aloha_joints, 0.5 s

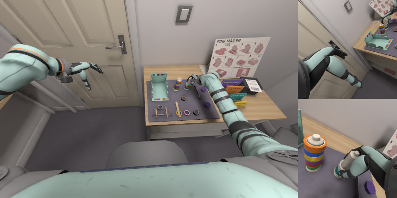R joints 25 35 -9 81 51 -66 49, 572 -333 868, 10 26 -96, 96 -27 3, 35, tips 11 16 104, 20 62 105, 6 64 105. L joints 36 77 -23 130 91 -74 61, 424 220 1098, 3 -19 -98, -93 36 -10, 81, tips 13 10 103, 18 -89 104, 3 -90 105. Torso joints 318. Base. Camera 93 -4 1434, 53 -3 -84, -6 -100 0
[0.631, 1.344, -0.393, 2.273, 1.594, -1.289, 1.070, 1.00, 0.013, 0.010, 0.103, 0.018, -0.089, 0.104, 0.003, -0.090, 0.105, 0.434, 0.608, -0.165, 1.408, 0.888, -1.144, 0.864, 0.43, 0.011, 0.016, 0.104, 0.020, 0.062, 0.105, 0.006, 0.064, 0.105, 0.318, 0.000, 0.000, 0.000]

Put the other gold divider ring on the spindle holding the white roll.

[0.630, 1.345, -0.393, 2.273, 1.594, -1.288, 1.069, 1.00, 0.013, 0.010, 0.103, 0.018, -0.089, 0.104, 0.003, -0.090, 0.105, 0.431, 0.697, -0.093, 1.538, 1.001, -1.307, 0.970, 0.55, 0.012, 0.011, 0.104, 0.020, 0.068, 0.105, 0.006, 0.068, 0.105, 0.318, 0.000, 0.000, 0.000]
